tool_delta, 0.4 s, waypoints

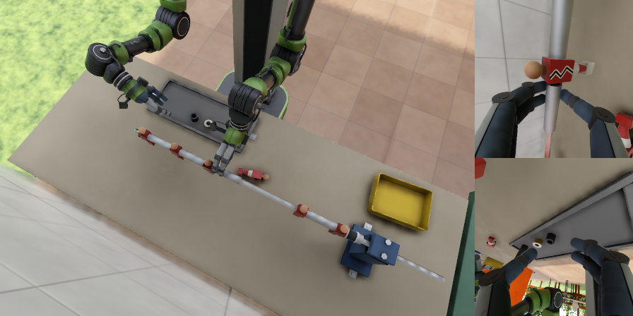R -264 783 489, 55 83 2, -43 27 86, 51, tips 0 -35 145, 12 34 146, -12 34 147. L -57 758 244, -40 47 -79, 21 88 42, 17, tips 0 16 144, 12 -18 146, -12 -18 146. Base. Camera 889, -1 94 35, 100 1 0

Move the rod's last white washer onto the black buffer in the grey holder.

R542512438537457537501t500500500i500500500m500501500 L500500500500500500485t500487495i500511496m500511496 B500500500
